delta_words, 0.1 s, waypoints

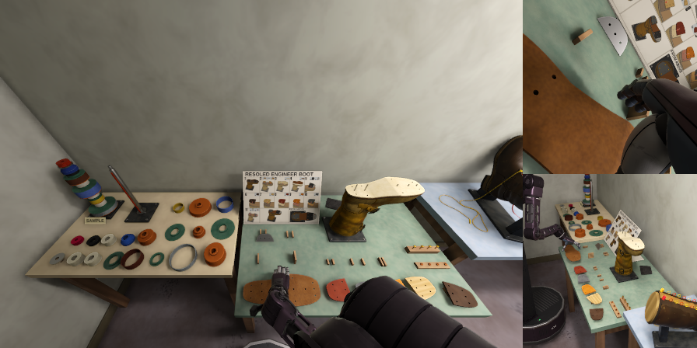R 74 768 220, 27 96 -1, 0 1 100, 81, tips 13 -24 95, 18 103 96, 3 103 97, -10 104 93, -24 99 77. Base. Camera 821, 0 65 76, 100 0 0

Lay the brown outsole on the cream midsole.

R down 20 tipleft 1 close 1t499500501i500500500m500500500r500500500l499500499 B500500500
